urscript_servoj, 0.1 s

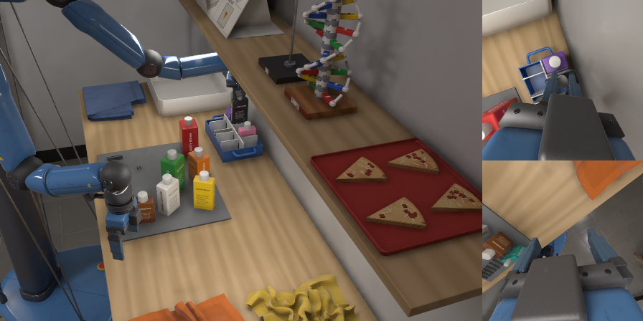R joints 13 4 110 0 -115 -13, 439 -298 195, 0 0 -100, 0 -100 0, 94. L joints 26 37 58 -25 -84 65, 586 567 202, -1 45 -89, 100 2 0, 21. Torso joints 775. Base. Camera 869 -1129 1133, -12 80 -59, 98 18 4
servoj([0.2271, 0.0741, 1.9244, -0.0003, -1.9985, -0.2274]) # right
rq_move(0) # right
servoj([0.4565, 0.6400, 1.0189, -0.4279, -1.4577, 1.1372]) # left
rq_move(197) # left
set_torso([0.775])
set_base([0.000, 0.000, 0.0000])

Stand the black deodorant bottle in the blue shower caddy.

servoj([0.4563, 0.6413, 0.9645, -0.4314, -1.4095, 1.1591]) # left
rq_move(255) # left
set_base([0.000, 0.000, -0.0005])
